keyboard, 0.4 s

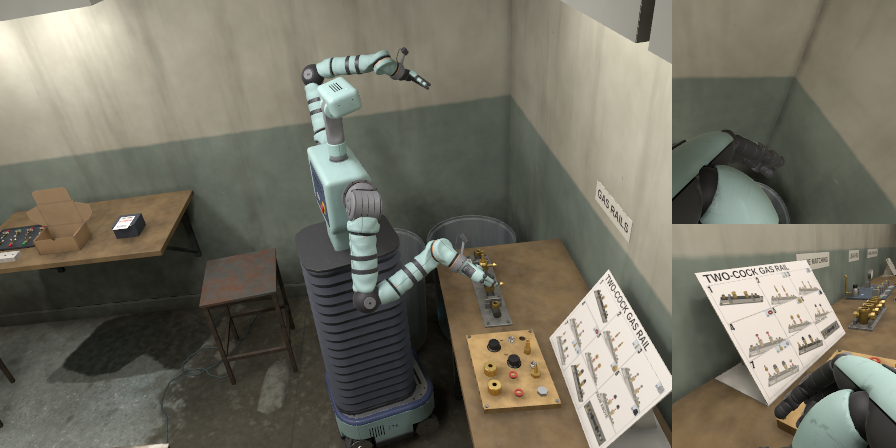R 341 1153 1373, 76 63 16, 23 -2 -97, 16, tips 12 19 104, 13 60 105, 5 36 62. L 244 690 2019, 76 53 -38, -20 -36 -91, 81, tips 13 10 103, 18 -89 104, 3 -89 105. Base. Camera 1287, -8 53 85, 99 16 0

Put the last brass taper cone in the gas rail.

R> f16 s95 L> s1
